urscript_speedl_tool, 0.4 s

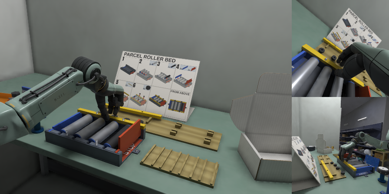R -119 389 828, 8 99 14, 39 -16 91, 23, tips 19 35 149, 31 77 150, 9 77 150, -14 52 68. Camera 1283, 2 35 93, 100 -6 0

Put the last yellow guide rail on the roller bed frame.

speedl(in_tool([-0.016, 0.161, -0.028, 0.00, 0.09, -0.02]), a=5)
rq_move(192)
set_thumb([0.000, 0.000, 0.000])
set_index([0.000, 0.000, 0.000])
set_middle([0.000, 0.000, 0.000])
set_ring([0.003, -0.005, 0.019])
